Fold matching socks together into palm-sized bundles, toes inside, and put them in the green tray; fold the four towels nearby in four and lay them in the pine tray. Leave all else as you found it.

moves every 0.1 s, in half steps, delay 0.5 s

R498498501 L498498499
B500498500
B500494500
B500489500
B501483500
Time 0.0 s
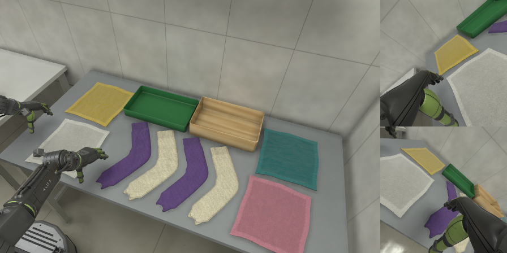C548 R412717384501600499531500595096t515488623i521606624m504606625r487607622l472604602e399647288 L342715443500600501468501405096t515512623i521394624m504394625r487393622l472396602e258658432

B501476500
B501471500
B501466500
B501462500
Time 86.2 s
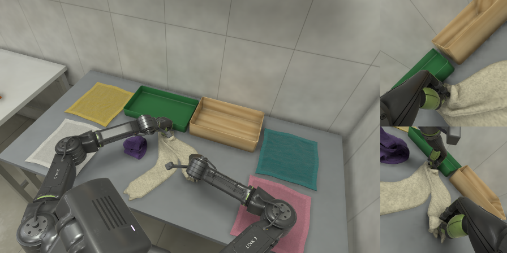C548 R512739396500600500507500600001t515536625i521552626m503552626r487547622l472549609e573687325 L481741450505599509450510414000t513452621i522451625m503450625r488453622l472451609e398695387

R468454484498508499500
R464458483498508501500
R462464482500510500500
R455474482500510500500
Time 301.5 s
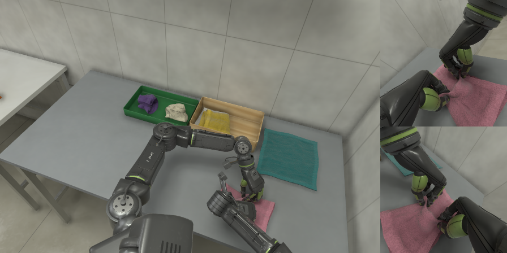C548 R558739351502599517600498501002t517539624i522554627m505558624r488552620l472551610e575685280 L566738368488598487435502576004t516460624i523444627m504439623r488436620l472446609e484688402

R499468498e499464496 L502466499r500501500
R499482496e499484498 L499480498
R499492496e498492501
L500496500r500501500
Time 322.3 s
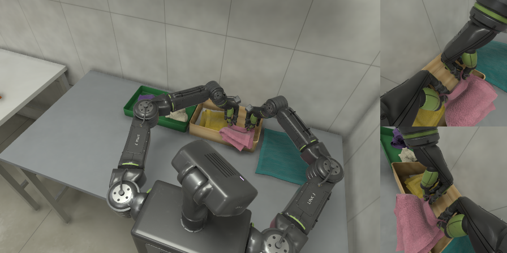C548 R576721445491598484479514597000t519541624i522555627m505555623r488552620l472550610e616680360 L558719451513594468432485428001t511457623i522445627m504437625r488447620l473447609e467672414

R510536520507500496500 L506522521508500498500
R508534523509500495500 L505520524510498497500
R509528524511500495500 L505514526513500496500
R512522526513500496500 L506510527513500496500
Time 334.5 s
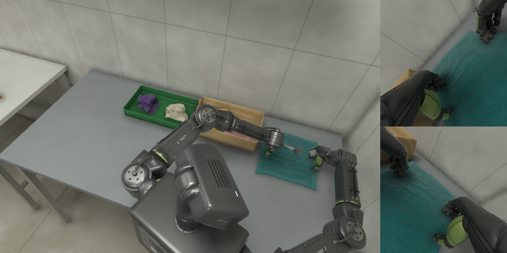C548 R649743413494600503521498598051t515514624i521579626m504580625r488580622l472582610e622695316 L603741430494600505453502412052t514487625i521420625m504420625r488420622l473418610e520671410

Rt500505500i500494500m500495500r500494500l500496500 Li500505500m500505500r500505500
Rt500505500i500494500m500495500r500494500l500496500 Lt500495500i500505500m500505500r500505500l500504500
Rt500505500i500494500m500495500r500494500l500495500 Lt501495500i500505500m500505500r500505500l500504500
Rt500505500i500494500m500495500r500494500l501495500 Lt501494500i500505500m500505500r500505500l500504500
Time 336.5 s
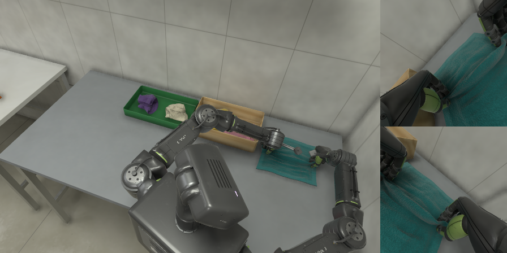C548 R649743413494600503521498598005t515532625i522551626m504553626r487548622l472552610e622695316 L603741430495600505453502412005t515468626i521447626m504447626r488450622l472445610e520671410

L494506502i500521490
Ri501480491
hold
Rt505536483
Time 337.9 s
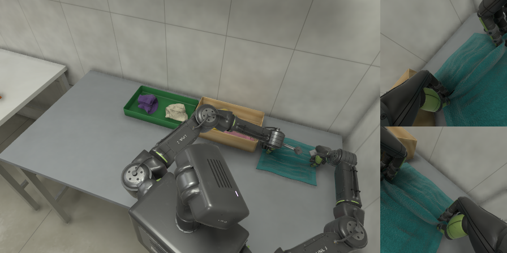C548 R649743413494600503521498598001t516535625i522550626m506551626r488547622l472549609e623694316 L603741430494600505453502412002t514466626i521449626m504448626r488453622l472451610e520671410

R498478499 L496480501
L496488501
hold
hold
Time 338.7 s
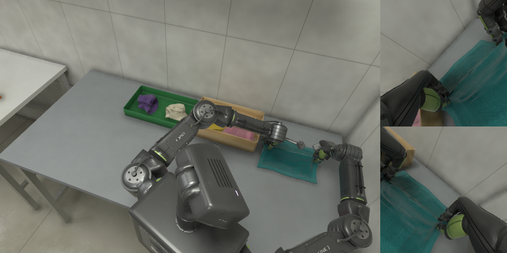C548 R649734413494600503521498598000t516536625i521551626m505551626r488547622l472549609e623690316 L603732430494600505453502412002t514466626i521449626m504448626r488453622l472451610e518666410

R495438497 L496438501e496474493
R498436499498500501500 L498438499498500501500e496478493
R497436497 L497438497e497476490
R494438493498500501500 L494438493498500501500
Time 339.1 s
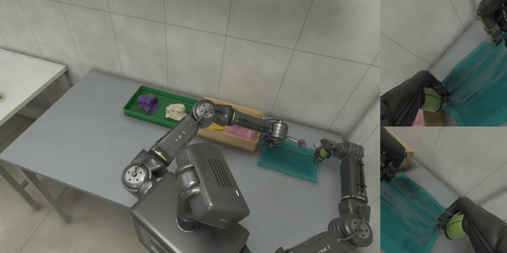C548 R649730413494600503521498598000t516536625i521551626m505551626r488547622l472549609e623688316 L603728430494600505453502412002t514466626i521449626m504448626r488453622l472451610e518665410

R487444485496498501500 L485442485496500499500
R479448477496496499500 L477450477494498500500
R467460472494496500500 L467462470
R458474468494496500500 L459472466496498501500
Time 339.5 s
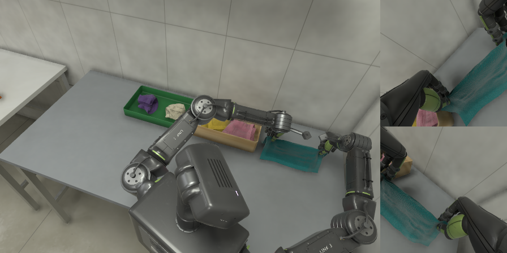C548 R649718413494600503521499598000t516536625i521551626m505551626r488547622l472549609e623682317 L603716430494600505453501412002t514466626i521449626m504448626r488453622l472451610e517659409

R453482468 L451480466494498500500e464474512
R451488472496496501500 L447486467494498500500e460474512
R446492478494494502500e505492482 L444492470494496500500
R441496482494494500500 L441496475
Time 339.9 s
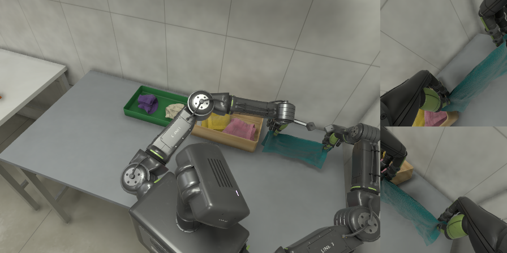C548 R647706410493600501520501598000t516536625i521551626m505551626r488547622l472549609e623676316 L601704426494600502453499412002t514466626i521449626m504448626r488453622l472451610e514653408

R440498486496496499500 L439498482496498499500
R439500490498496499500 L438498486496496499500
R438498495498494499500 L437496489496496501500
R439498499496494499500 L437498491496496501500
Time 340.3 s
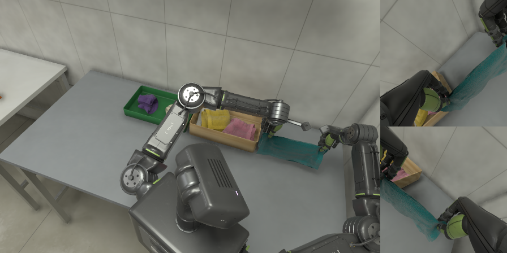C548 R638701403493600497518504598000t516536625i521551626m505551626r488547622l472549609e625674309 L591700419494600499455496411002t514466626i521449626m504448626r488453622l472451610e506646410

R439498505496496499500 L436500495496496499500
R438498509498496499500 L437498499496496499500
R439500511498494499500e491490519 L438500501496496499500e445496511
R443502510498494499500 L440502502498496499500
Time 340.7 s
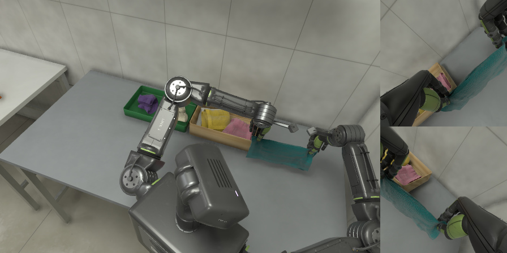C548 R625701400494600494514507599000t516535625i521551626m505551626r488547622l472549609e626673306 L578699415495600495457494410002t514466626i521449626m504449626r488453622l472451610e495644415

R449502510499494498500 L445502505498496499500
R453502511499496498500 L452502505498496501500
R462502511498496499500 L460500505498496501500
R469500507 L468500503498496501500
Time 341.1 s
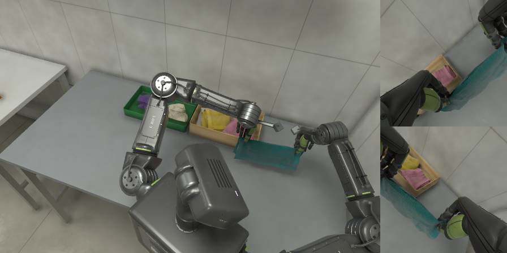C548 R612701401496600492511509599000t516535625i521551626m505550626r488547622l472549609e625672309 L565699413496600493460492409002t514466626i521449626m504449626r488453622l472451610e483643418

R482500503 L482500501
hold
L499498498
hold
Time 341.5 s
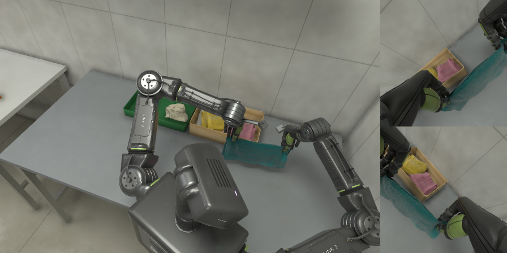C548 R601702404497600490507510599000t516535625i521551626m505550626r488547622l472549609e623671313 L553700415497600491462491408003t514466626i521449626m504449626r488453622l472451610e472643421

hold
hold
L499498498
hold
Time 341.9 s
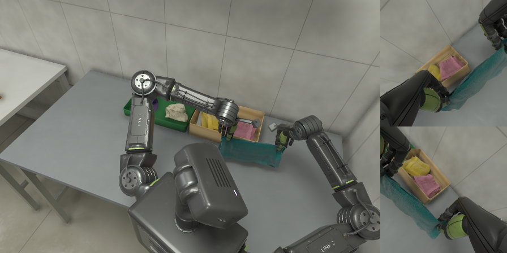C548 R597702405498599489506511599000t516535625i521551626m505550625r488547622l472549609e622671316 L549701415498599490464490407003t514466626i521449626m504449626r488453622l472451610e468644421

hold
hold
L499498498499500498500
R499498498
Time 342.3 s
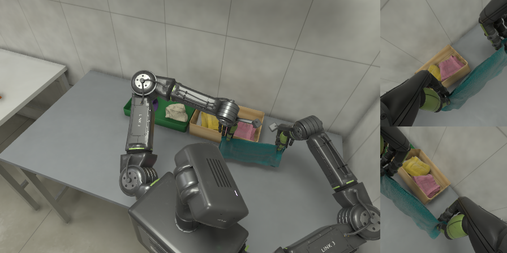C548 R597702405498599490506511599000t516535625i521551626m505550625r488547622l472549609e622671316 L549701415497599490464490407003t514466626i521449626m504449626r488453622l472451610e468644421

hold
hold
hold
hold
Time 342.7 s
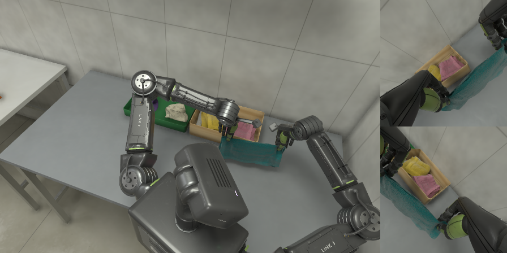C548 R597702405498599490506511599000t516535625i521551626m505550625r488547622l472549609e622671316 L549701415497599490464490407003t514466626i521449626m504449626r488453622l472451610e468644421

hold
hold
hold
B499500499
B494499490
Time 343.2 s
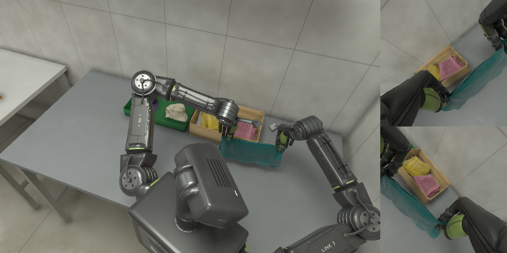C548 R597702405498599490506511599000t516535625i521551626m505550625r488547622l472549609e622671316 L549701415498599490464490407003t514466626i521449626m504449626r488453622l472451610e468644421

B485498474
L498494492 B476497457
B468497444
B463497436
B462497434
B464497436
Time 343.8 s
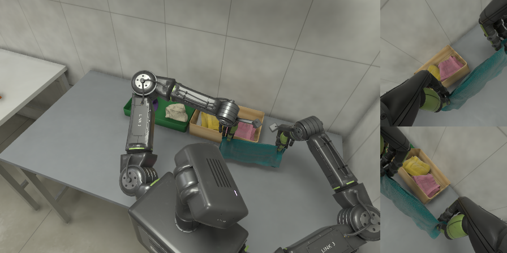C548 R598703404498599489507511599000t516535625i521551626m505550625r488547622l472549609e622671314 L550701415498599489463489408003t514466626i521449626m504449626r488453622l472451610e468644421

B468497444
B475497456
B484498472
B494500488
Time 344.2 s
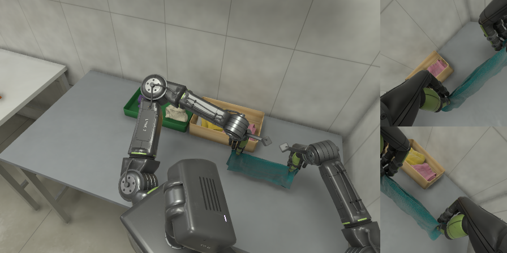C548 R603702376496599490522510597000t516535625i521551626m505550626r488547622l472549609e613670284 L558700394497599490449490415002t515466626i521449626m504449626r488453622l472451610e478644414

hold
hold
hold
hold
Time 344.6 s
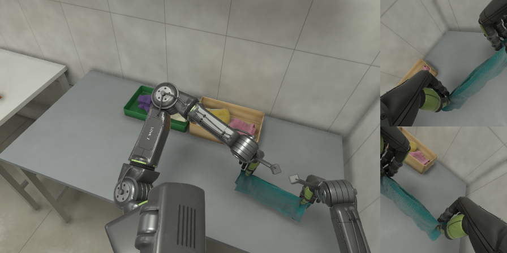C548 R605702346494599491539510592000t516536625i521551626m505551626r488547622l472549609e599671254 L563700372495599491435490425002t515466626i521449626m504449626r488453622l472451610e489644405

hold
hold
R500500500 L500500500
hold
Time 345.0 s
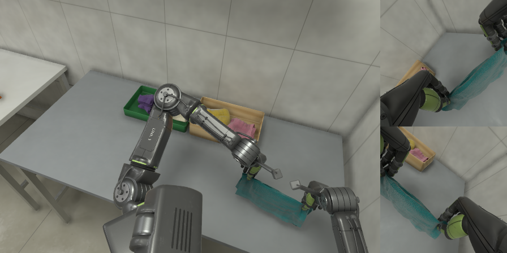C548 R605703344494599491541511591000t516536625i521551626m505551626r488547622l472549609e597671251 L564701370494599491433490426002t515466626i521449626m504449626r488453622l472451610e490644404

hold
hold
hold
hold
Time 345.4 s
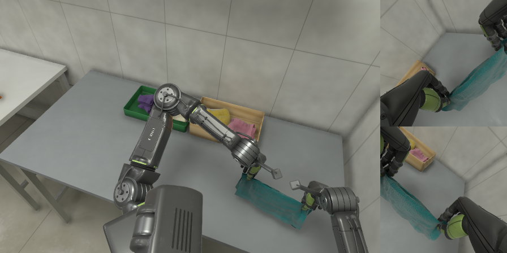C548 R605702343494599491541510591000t516536625i521551626m505551626r488547622l472549609e597671251 L564700370495599491433490426002t515466626i521449626m504449626r488453622l472451610e490644404

hold
hold
hold
hold
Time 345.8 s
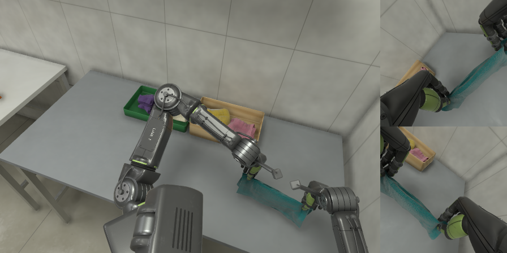C548 R605703343494599491541511591000t516536625i521551626m505551626r488547622l472549609e597671251 L564701370495599491433490426002t515466626i521449626m504449626r488453622l472451610e490644404

hold
hold
hold
hold
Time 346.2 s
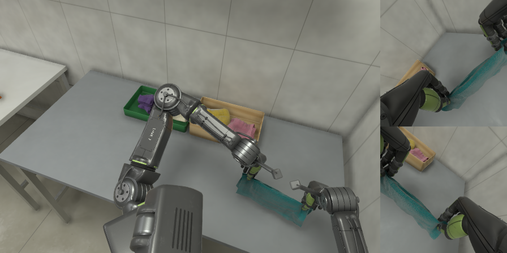C548 R605703343494599491541511591000t516536625i521551626m505551626r488547622l472549609e597671251 L564701370495599491433490426002t515466626i521449626m504449626r488453622l472451610e490644404

hold
hold
R482498501498498501500 L478498496500498500500
R466498504498496501500 L460498493498496501500
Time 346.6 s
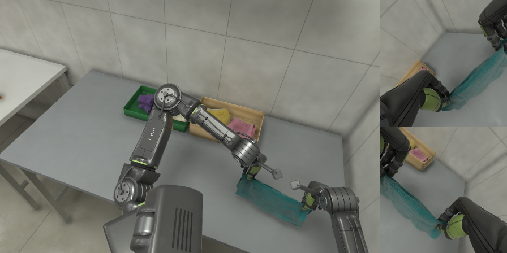C548 R605703343494599491541511591000t516536625i521551626m505551626r488547622l472549609e597671251 L564701370495599491433490426002t515466626i521449626m504449626r488453622l472451610e490644404

R458496506498494501500 L452496493496496501500
R460498505498494501500 L453498495497494503500
R462500505499494502500 L455500494499494502500
R462500505497494503500 L456500492499494502500
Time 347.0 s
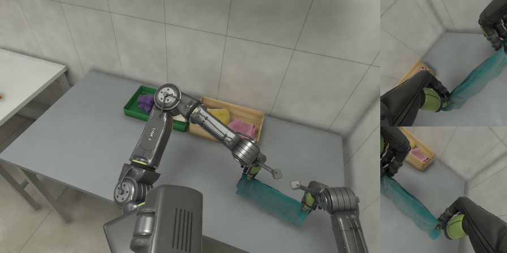C548 R605703343494599491541511591000t516536625i521551626m505551626r488547622l472549609e597671251 L564701370495599491433490426002t515466626i521449626m504449626r488453622l472451610e490644404

R461502503496494501500 L454502490497494503500
R461502503496494501500 L454502490496494501500
R463504500496492501500 L456504490496492501500e476496503
R465506500497490503500 L457508489495490504500
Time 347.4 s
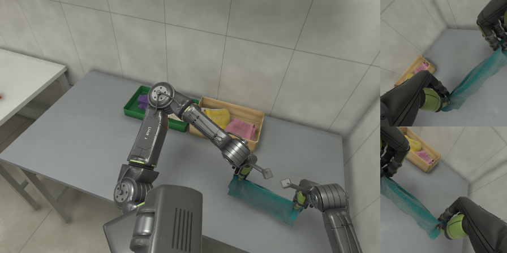C548 R597703345494599489537512592000t516536625i521551626m505551626r488547622l472549609e597670253 L555701369494599489436488424002t515466626i521449626m504449626r488453622l472451610e484645406

R470516496495488504500 L465516487493490506500
R479526491491490505500 L475524484491490507500
R490534493491494505500 L487534489491494505500t505459481m501512494
R497540497491498505500 L495540495491498505500
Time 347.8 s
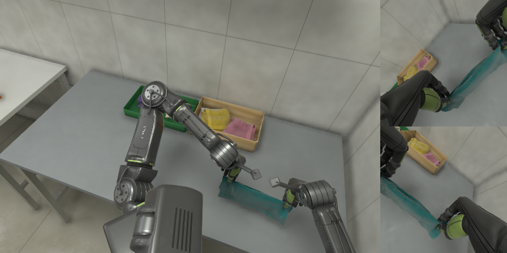C548 R589704346493599486533515593000t516535625i521551626m505550626r488547622l472549609e596670256 L545702367494599487440486421002t515466626i521449626m504449626r488453622l472451610e479645408

R505536509491500505500 L503538510491498505500
R511530524491500505500 L509532524491500505500i498522489
R513526532492500502500 L511528532491500505500t505459480
R514526534492500502500e490504538 L514526534492500502500
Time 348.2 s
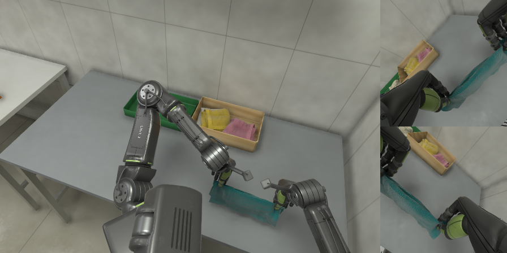C548 R582707345492598481525520595000t516535625i521551626m505550626r488547622l472549609e596671257 L537706365492598481446480418002t515466626i521449626m504449626r488453622l472451610e476645409

R513528530492500502500 L513526530494500502500
R513528530494500502500 L512528528494500502500
R512528528496500501500 L512530528494500502500
R512528528496500501500 L512530528494500502500e493516506
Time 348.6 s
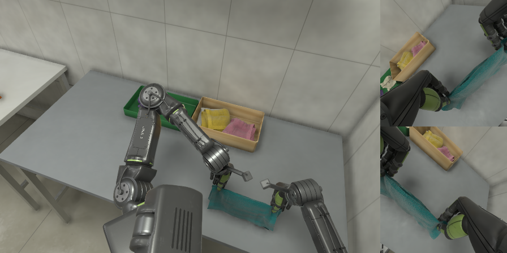C548 R583715347489596475523527593000t516535625i521551626m505550625r488547622l472549609e596675262 L538714366489596475448472419001t515465626i521448626m501450626r488453622l472451610e476651412

R512530528494500502500 L510530528495500504500
R512532528495500504500 L510530528495500504500
R513532525495500504500 L512532526494500502500
R513532525496500501500 L511532524496500501500
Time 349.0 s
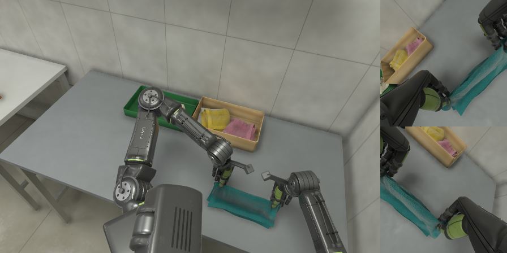C548 R586722354487594469523533592000t516535625i521550626m505550625r488547622l472549609e594677271 L541720374487594469449467421001t515465626i522448626m501450626r488453622l472451610e474658415

R511532524496500501500 L509532524496500501500
R511530524496500501500 L509532524496500501500
R512528528496500501500 L512530526494498502500
R515526529496500501500 L512524528494498502500
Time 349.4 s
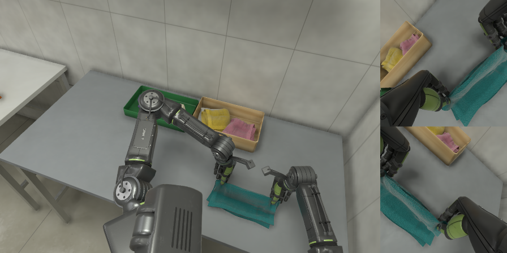C548 R589729361485592465522538590000t516535625i521550626m505550625r488547622l472549609e590680279 L544727380484592465449462423001t515465626i522449626m502450626r488453622l472451610e473662416

R515518529496500501500 L512518528496500501500
R512510526 L510512526
R506504515 L504504515500500500500
hold
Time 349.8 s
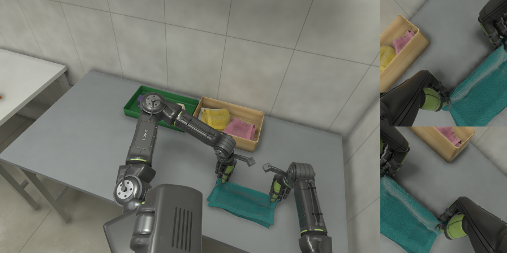C548 R591736367483591461521542588000t516535625i521550626m505550625r488547622l472549609e586684288 L546735386483591462450459424001t515465626i522449626m502450626r488453622l472451610e473666417

hold
hold
Rt503536483i497480490 L499496498502500499500t504460481i497522490
R499496498503500497500t502526489i498488495m499497497r499505500l499504501 L500496500504500499500t503470487i498513494m503505496r499496500l499495500
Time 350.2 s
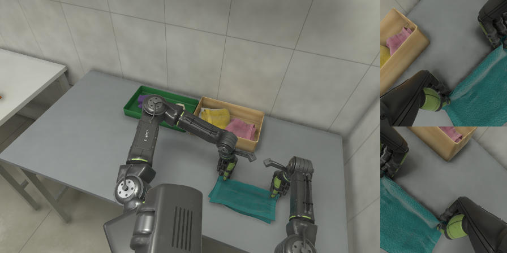C548 R594741373482589459520545587000t516535625i521550626m505550625r488547622l472549609e577686299 L549740393482589458451455425001t515465626i522449626m502450626r488453622l472451610e474669418

R499494498505500496500t500507496i499504499m499508499r500512500l499511501 L500496500506500498500t501492496i499495500m502492500r498486500l498485501
R501494498508500498500t499492500i499514501m499517501r500519500l500518501 L500494500507500496500t500507499i500487500m501488500r499483501l500481500
R502494501510500497500t499489500i501516499m500516500r500516500 L501494502509500495500t500511499i500485500m501488499r500483500l501485500
R501494504510500497500t499487501i501515499m500512500r500510500 L503494503509500495500t500513500i500486499m501487500r501492499
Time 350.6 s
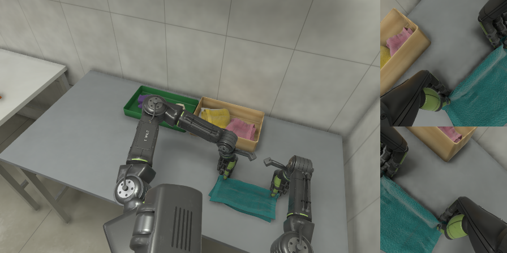C548 R595741374482589459521544587000t516535625i521550626m505550625r488547622l472549609e576686300 L549740393482589459451456425001t515465626i522449626m502450626r488453622l472451610e474669418

R500494508509500495500t500494500i500507499m500504500l501505499 L504494507512500497500t500506500i500494499m501492500r501495499l501496499
R503496512513500494500t500499500i500501500m500500501 L505496511513500496500t500501500i500499499m500497500e504492499
R506496515515500494500m500499500 L507496517513500494500i500502500e503490497
R509494518517500493500m500499500 L509494518515500494500m500501500
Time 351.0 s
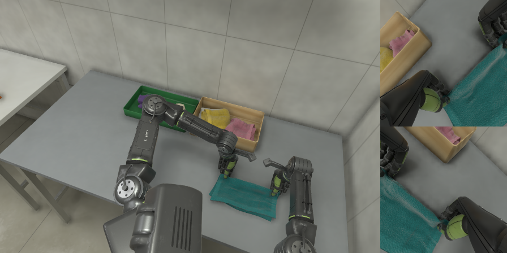C548 R595741374484591462521541589006t515536623i521556626m504558625r487557622l471559610e578686298 L550739394484591462450459424006t515463624i521443626m503443626r486442622l471439610e473669418

R508490523517500493500 L510490522517500493500
R511484524517500493500e499492498 L512484526519500493500
R510474522517500493500 L512474526519500493500
R510462520519500493500 L510464520517500493500
